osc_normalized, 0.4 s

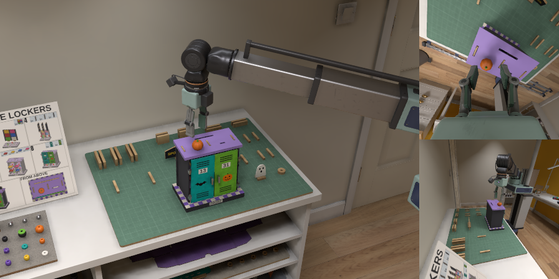R 559 663 264, -1 0 -100, 50 -86 -1, 46. Base. Camera -616 1138 1095, 75 -33 -57, -39 -92 1

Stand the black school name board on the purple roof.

[0.441, -0.091, -0.097, 0.001, -0.006, 0.415, 0.46, 0.000, 0.000, 0.000]
